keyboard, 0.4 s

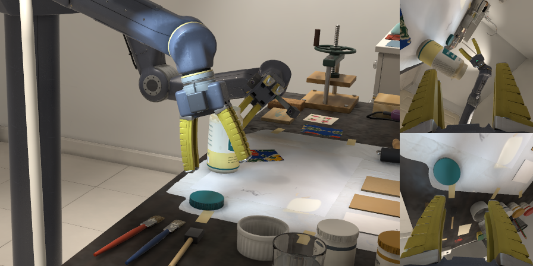R 56 410 1168, 28 94 -21, 92 -32 -22, 84. L 150 375 1498, -29 9 -95, 59 -76 -25, 109. Camera 515, 1 29 96, 100 -5 0

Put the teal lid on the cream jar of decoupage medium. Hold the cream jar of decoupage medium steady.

R> a6 f15 w16 k3 q23 j8 x1 L> a24 f18 s1 i12 q4 j23
